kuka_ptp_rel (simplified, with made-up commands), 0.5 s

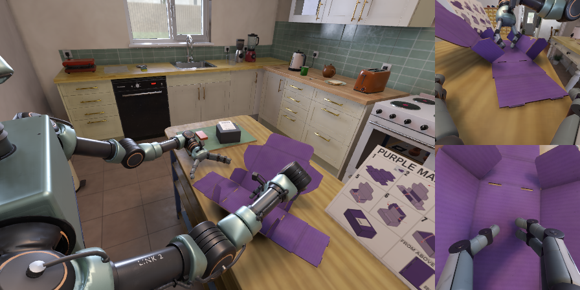R joints 53 -5 53 30 -108 -12, 634 -69 884, -10 52 -85, 91 39 13, 26, tips 0 -22 145, 12 21 147, -12 21 147. L joints 46 16 37 86 -99 -10, 623 176 877, 3 -97 -24, -100 -3 -2, 126, tips 0 102 126, 12 -100 130, -12 -102 129. Torso joints 644. Base. Camera 193 -442 1473, 50 69 -52, 82 -57 3

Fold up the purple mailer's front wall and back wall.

R: PTP_REL {A1 -0.48, A2 0.12, A3 -2.92, A4 -0.11, A5 3.12, A6 -2.13}
R: GRIP(26.2)
L: PTP_REL {A1 1.16, A2 -0.12, A3 -2.25, A4 -0.51, A5 -0.04, A6 -0.97}
L: GRIP(126.0)
